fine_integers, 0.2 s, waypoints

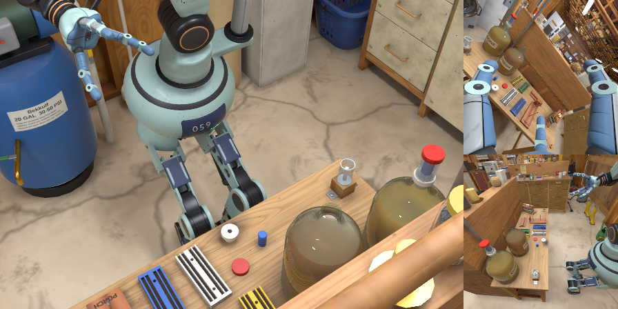R 198 -262 435, 95 27 -18, 31 -90 29, 142, tips 0 -82 147, 71 41 147, -71 41 147. Base. Camera 1026 -492 1094, -57 33 -75, 52 86 -1
19848,-26232,43496,23007,6833,20087,14210,0,-8184,14667,7071,4076,14675,-7072,4074,14675,0,0,0

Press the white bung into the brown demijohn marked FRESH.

20018,-26293,43452,23029,6839,20085,14210,0,-8180,14669,7070,4075,14675,-7071,4074,14675,3946,-2584,211
